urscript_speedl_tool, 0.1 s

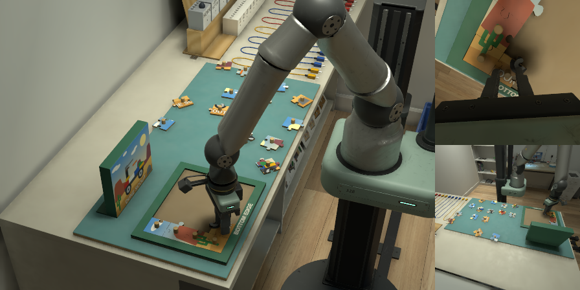R 3 1077 1068, 0 100 0, -33 0 94, 28. Camera 1115, -1 62 79, 100 1 0

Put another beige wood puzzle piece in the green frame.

speedl(in_tool([-0.002, -0.002, -0.039, 0.00, 0.00, 0.00]), a=5)
rq_move(191)
